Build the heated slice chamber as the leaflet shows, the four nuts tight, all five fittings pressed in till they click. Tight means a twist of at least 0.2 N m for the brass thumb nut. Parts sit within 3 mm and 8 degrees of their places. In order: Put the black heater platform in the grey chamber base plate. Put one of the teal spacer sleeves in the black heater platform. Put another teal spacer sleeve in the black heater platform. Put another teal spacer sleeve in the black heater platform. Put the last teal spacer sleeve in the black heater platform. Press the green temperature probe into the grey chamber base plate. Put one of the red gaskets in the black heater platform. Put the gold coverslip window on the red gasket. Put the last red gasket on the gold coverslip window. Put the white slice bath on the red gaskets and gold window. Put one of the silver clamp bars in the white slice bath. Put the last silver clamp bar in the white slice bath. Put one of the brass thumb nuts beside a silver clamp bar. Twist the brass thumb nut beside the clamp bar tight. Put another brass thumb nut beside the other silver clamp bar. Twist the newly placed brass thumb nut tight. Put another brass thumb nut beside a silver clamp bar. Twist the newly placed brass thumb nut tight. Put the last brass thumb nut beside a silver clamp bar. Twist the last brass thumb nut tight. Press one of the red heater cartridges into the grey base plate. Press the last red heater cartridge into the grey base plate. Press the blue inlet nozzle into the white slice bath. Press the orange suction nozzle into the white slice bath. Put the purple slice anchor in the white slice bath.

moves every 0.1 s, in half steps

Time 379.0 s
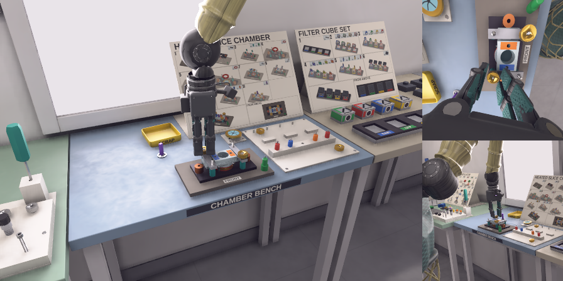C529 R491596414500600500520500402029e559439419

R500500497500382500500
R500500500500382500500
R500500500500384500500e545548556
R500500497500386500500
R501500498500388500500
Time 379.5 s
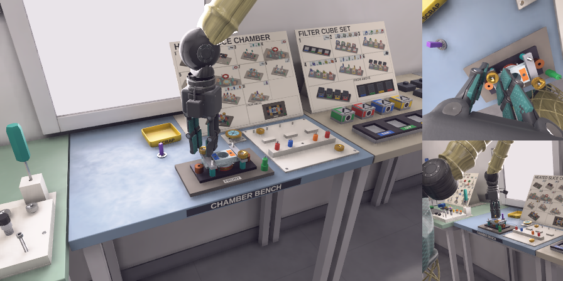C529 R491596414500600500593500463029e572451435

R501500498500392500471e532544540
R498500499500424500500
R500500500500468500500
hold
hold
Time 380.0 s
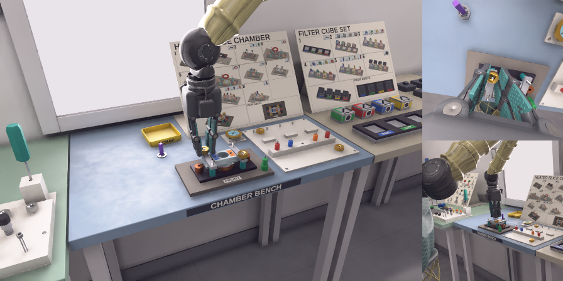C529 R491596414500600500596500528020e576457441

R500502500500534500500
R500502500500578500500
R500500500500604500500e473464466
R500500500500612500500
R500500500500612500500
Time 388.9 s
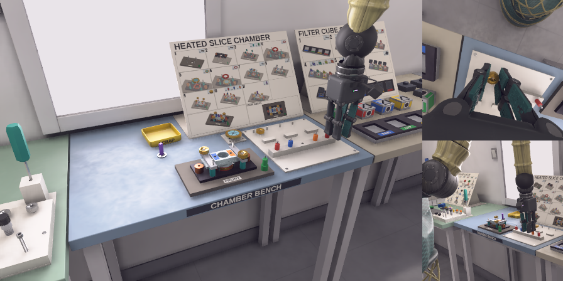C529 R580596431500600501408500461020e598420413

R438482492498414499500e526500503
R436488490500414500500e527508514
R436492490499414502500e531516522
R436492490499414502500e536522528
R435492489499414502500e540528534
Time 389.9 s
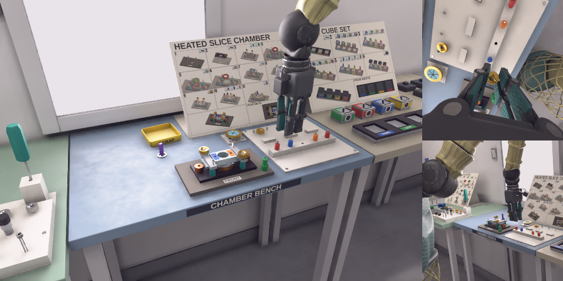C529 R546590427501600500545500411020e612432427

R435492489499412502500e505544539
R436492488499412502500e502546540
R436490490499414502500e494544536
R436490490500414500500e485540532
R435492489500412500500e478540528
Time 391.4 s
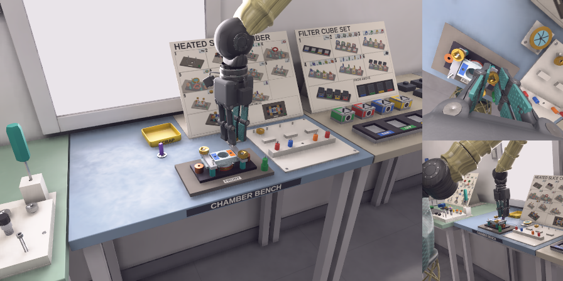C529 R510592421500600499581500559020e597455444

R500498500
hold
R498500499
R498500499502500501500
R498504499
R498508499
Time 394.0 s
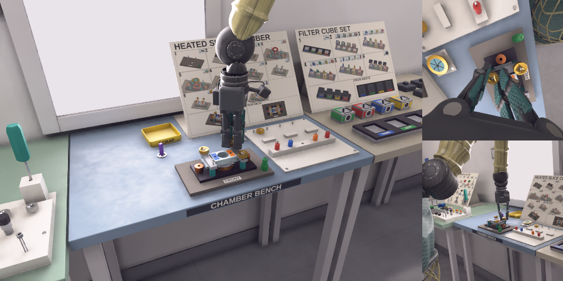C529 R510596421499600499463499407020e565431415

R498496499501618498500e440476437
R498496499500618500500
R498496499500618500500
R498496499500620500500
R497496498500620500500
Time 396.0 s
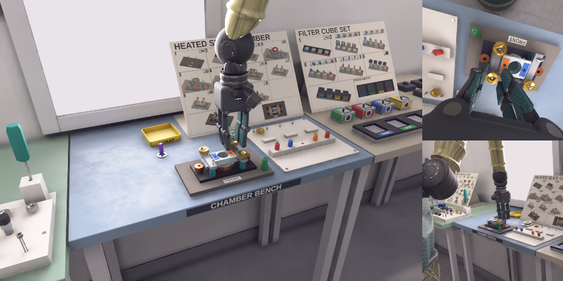C529 R510596421499600500409499458029e552427401

R500500500500386500500
R500500500500386500500
R500500500500386500500e557520557
R498498499500386500500e561526561
R500498500500386500500e563532565
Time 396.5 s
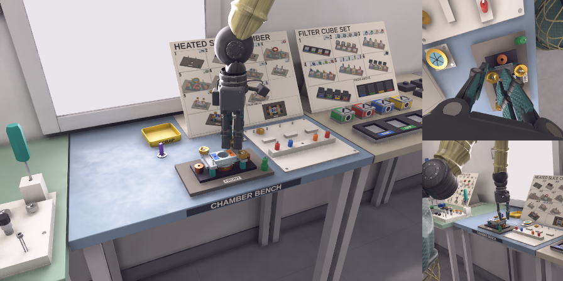C529 R510596421500600499494499400029e567432417

R500500500502386501500e563536565
R501500498502386501500
R500500497500386500500
R498500499500386500500e558550559
R500502500500384500500
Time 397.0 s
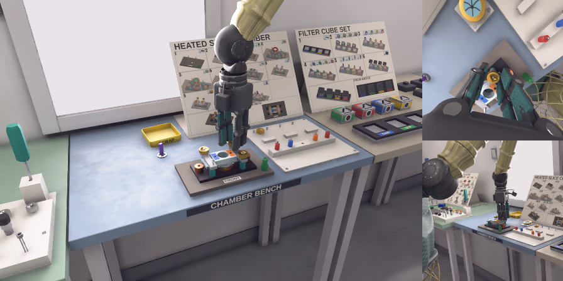C529 R510596421500600500579500438029e583443433

R501502498500386500500
R500500497500390500500e542544538
R500498497500394500500
R500498500500396500471
R500500500500426500500e521526522
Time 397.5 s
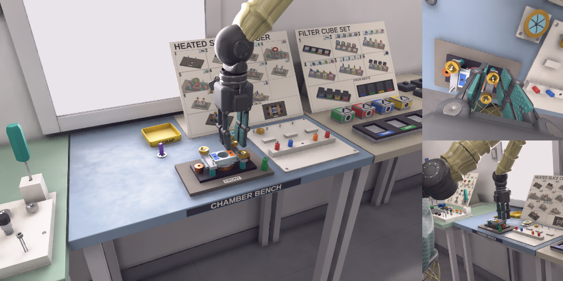C529 R510596421500600500591500542024e593454443

R501502498500468500500
hold
R498500499
R498500499500534500500
R498500499500576500500
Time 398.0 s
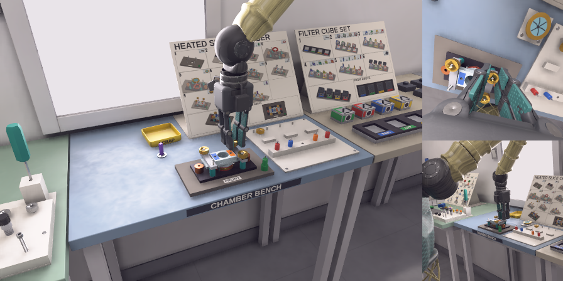C529 R510596421500600500595500532020e594455444

R498500499500602500500e473468473
R498500499500608500500
R498500499500610500500
R498500499500612500500e455456460
R498500499501614498500
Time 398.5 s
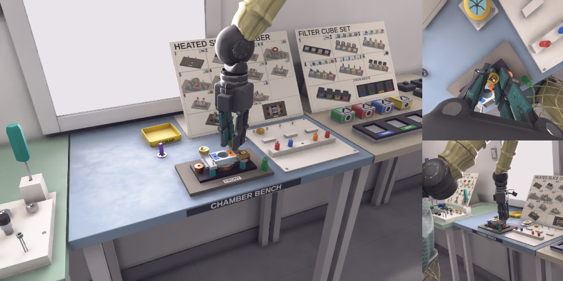C529 R510596421499600500577500436020e585445435

R498500499501614498500
R498500499501614498500e442458444
R498498499500614500500
R498498499500614500500
R498498499500614500500
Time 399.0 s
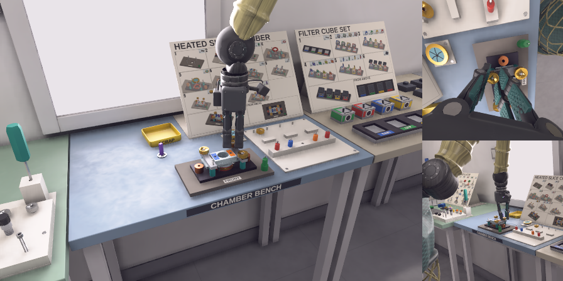C529 R510596421499600499481499402020e569433419

R498498499501612498500
R498498499500612497500
R498498499500614500500
R498498499500614500500e451486446
R498498499501614498500
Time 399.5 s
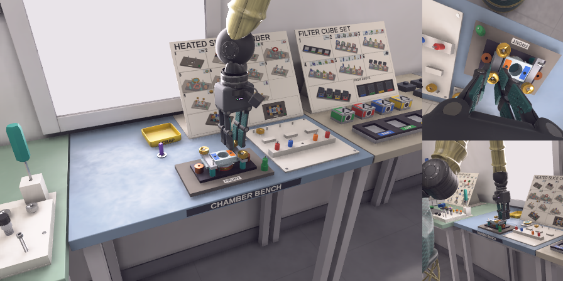C529 R510596421499600499409499459020e555428404

R498498499501612498500
R497498498500612500500e459494455
R497498498500614500500
R497496498500614500500
R497496498500612500500
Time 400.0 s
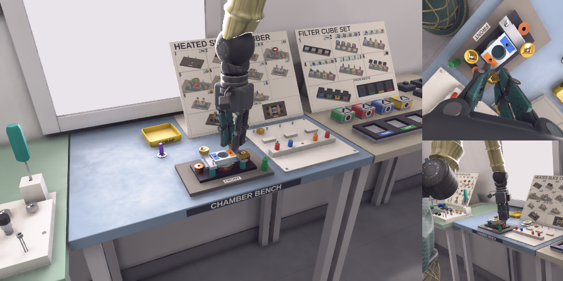C529 R510597421500600500427500568020e543426391

R497496498500612500500e462502455
R497496498498612499500
R496496499500588500510
R496496499500542500509
R498498499500510500500
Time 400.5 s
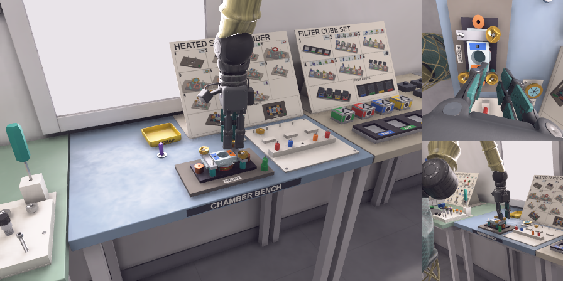C529 R510596421500600500489500599029e535427381

hold
hold
hold
R500498497
hold
hold
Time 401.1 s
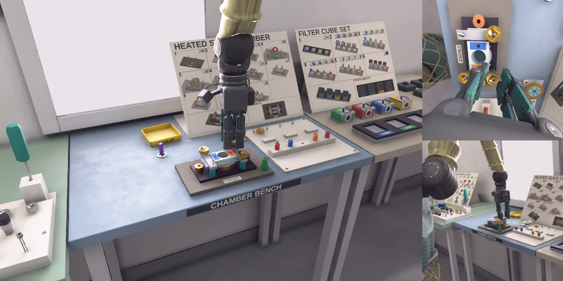C529 R510596421500600500489500599029e535427381

hold
R500500500500452500500
R500500500500404500500
R502500501500384500500
R500500500500384500500e543498549
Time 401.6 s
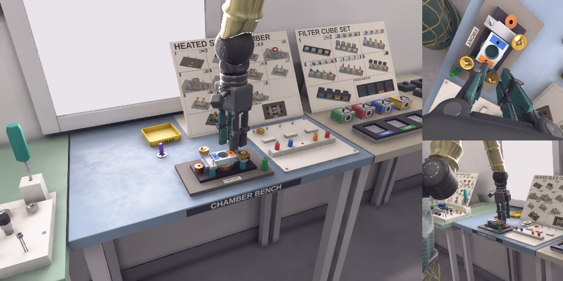C529 R510596421500600499429500571029e540427388

R498498499500384500500
R500498500502384501500
R502500501502384501500
R501500498500384500500e544506550
R501500498501384498500
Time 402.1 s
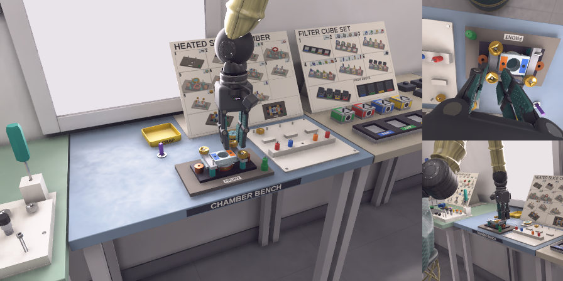C529 R510596421500600500405500470029e552427400

R500500500500384500500e549512554
R500500500500384500500e557516560
R500500500500386500500
R501500498500386500500e560524563
R498500499500384500500
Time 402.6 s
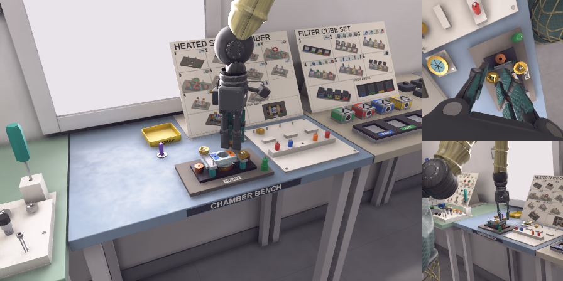C529 R510596421500600499483500402029e566432416

R500500500500384500500
R500500500500384500500e566542565
R501500498500384500500
R501500498500384500500
R498500499500386500500e553546552
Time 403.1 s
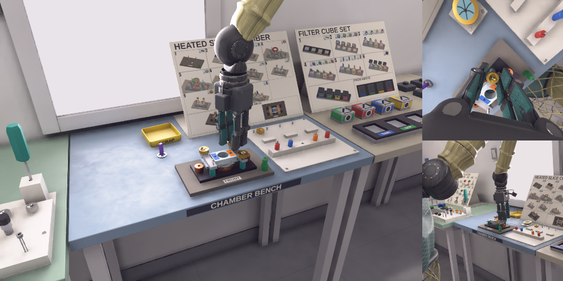C529 R510596421500600500579500439029e582443432

R498500499500390500500
R501500498499392502500
R501500498499394502471e538540535
R498500499500424500500
R500500500500468500500
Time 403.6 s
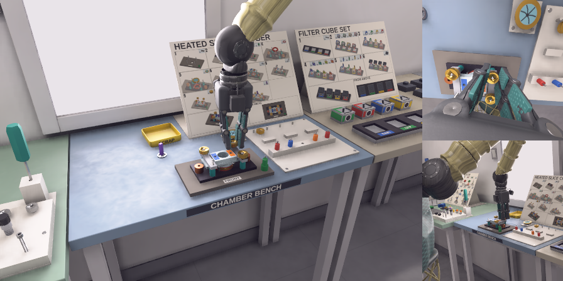C529 R510596421500600500598500519020e592453442

hold
R498500499500502500500
R498500499500534500500e491492493
R498500499500576500500
R498500499500602500500e466464468
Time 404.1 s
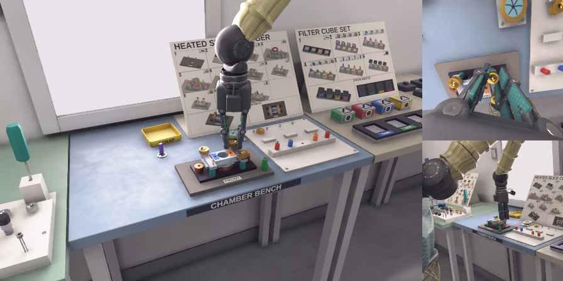C529 R510596421500600499600500493020e591451440

R498500499501612498500e460458463
R498500499501614498500
R498500499501614498500e446452450
R498500499501614498500
R498498499501614498500
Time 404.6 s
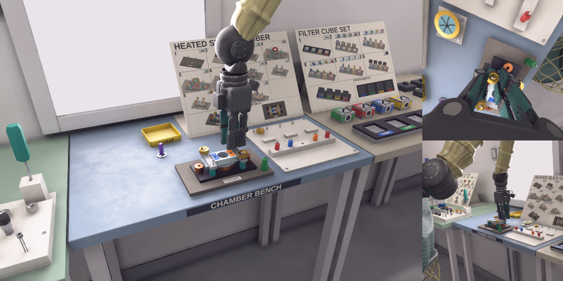C529 R510596421500600499534500406020e578439429

R498498499501614498500e437458438
R498498499501614498500
R498498499500614500500
R498498499500614500500
R498498499501614498500
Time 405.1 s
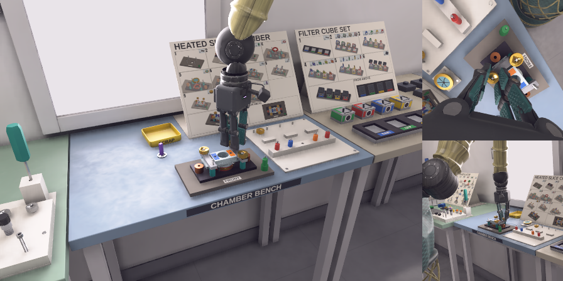C529 R510596421499600499434499425020e562430412

R498498499501614498500e446482442
R498498499501614498500
R498498499500612500500
R497498498500612500500
R497498498500614500500
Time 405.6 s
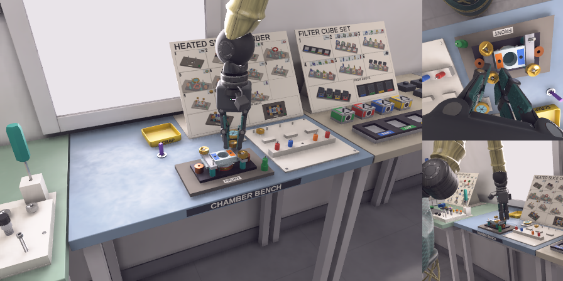C529 R510597421499600500402499522020e549427398

R497498498500614500500
R497496498498612499500
R497496498498612499500e462500455
R497496498500614500500
R497496498500614500500
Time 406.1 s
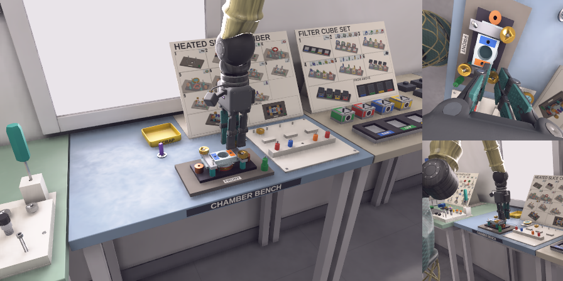C529 R510597421499600500472500596020e538427386

R496496499500612500510e457506448
R496496499500582500509
R497498498500538500500
hold
hold
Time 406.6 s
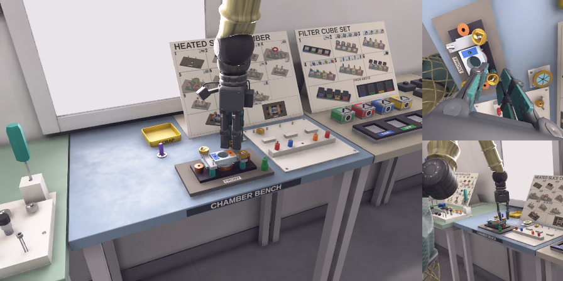C529 R510596421499600500520500598029e532428378

hold
hold
R500498500500450500500
R502500501501400498500
R502500501500380500500e546494551
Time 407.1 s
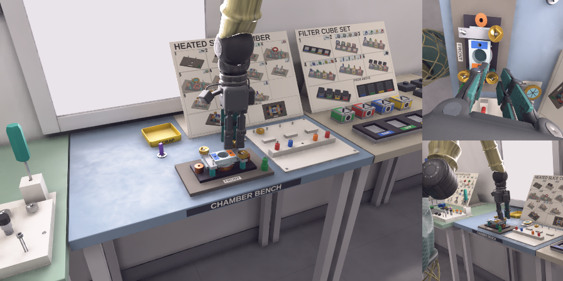C529 R510596421500600500473500596029e535427382

R501500498500380500500
R498498499500380500500e546496551
R500498500500380500500
R500500500500380500500
R501502498500382500500
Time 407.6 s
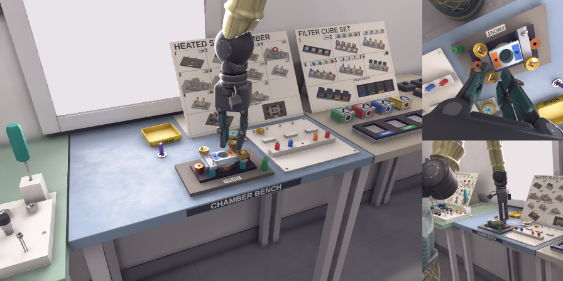C529 R510596421500600499404500528029e547427396

R500500497500382500500e546506551
R500498500502382501500
R502500501502380501500
R501500498500380500500e555518559
R498500499500382500500
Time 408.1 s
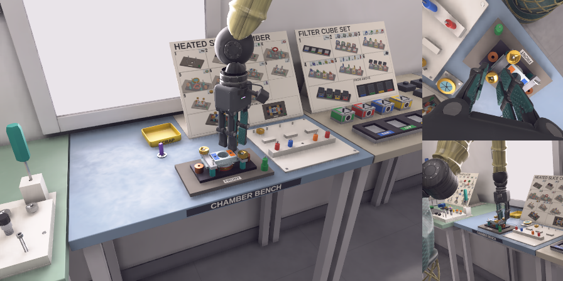C529 R510596421500600499442499419029e560429410

R500500500500382500500e564528568
R502500501500380500500
R500500500500380500500e566540568
R500500500500380500500
R501500498500382500500e561546561
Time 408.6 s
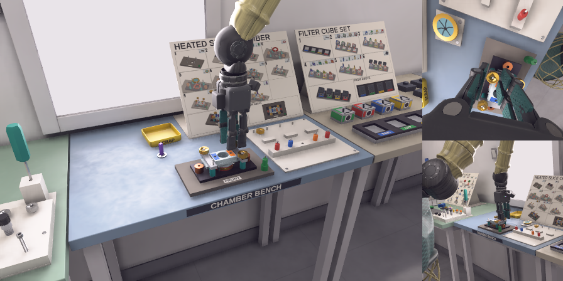C529 R510596421500600499538499408029e578439428

R501500498500384500500
R498500499500386500500e550548550
R498500499500388500500
R500500497499390502471
R500500497499422502500e529530525
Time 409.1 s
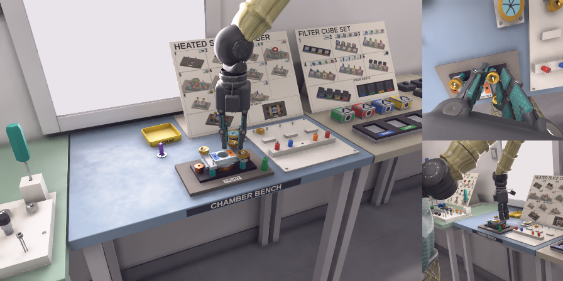C529 R510596421500600499600500496021e590451440

R500500500500468500500
hold
hold
R498500499500534500500
R498500499500578500500e476472479
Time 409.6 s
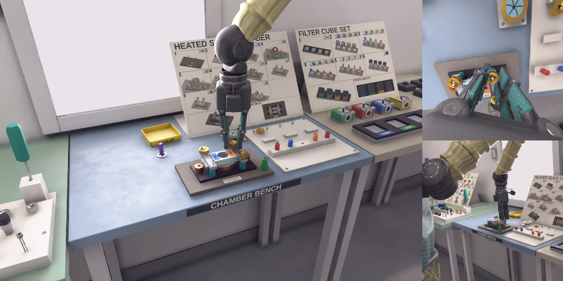C529 R510596421500600499599500486020e591451441

R498500499502606501500
R498500499502612501500e458456459
R498500499500612500500
R498498499500612500500
R498498499501612498500e442454444
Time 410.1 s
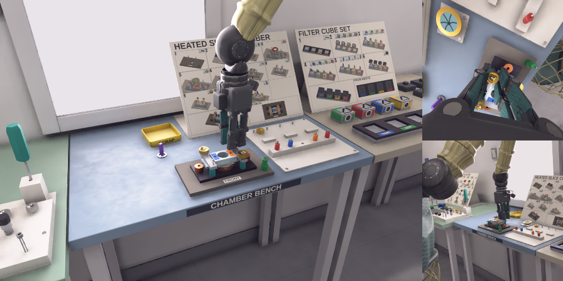C529 R510596421499600499538500408020e580440430

R498498499501610498500
R498498499500612500500
R498498499500612500500
R498498499501612498500
R498498499500610497500e445476441
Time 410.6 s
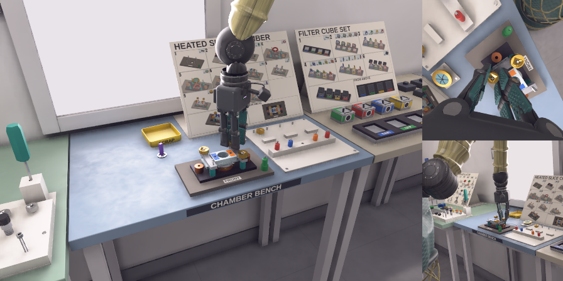C529 R510596421499600500439499421020e564431414

R498498499500610500500
R498498499500610500500
R498498499501612498500
R497496498501612498500e456490450
R497496498500610500500
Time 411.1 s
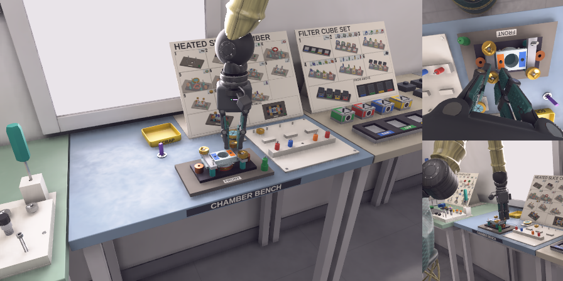C529 R510597421500600500401500512020e551427400

R497496498500610500500
R497496498500612500500
R497496498500612500500
R497496498500610500500
R497496498498610499500
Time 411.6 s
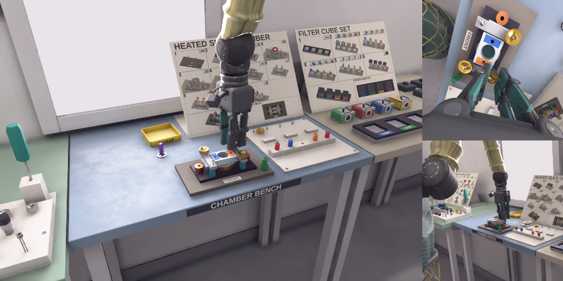C529 R510597421500600500461500592020e540427387

R496496499498610499500e462504455
R496496499500610500500
R496496499500612500500
R496496499500610500500
R494496498500578500500
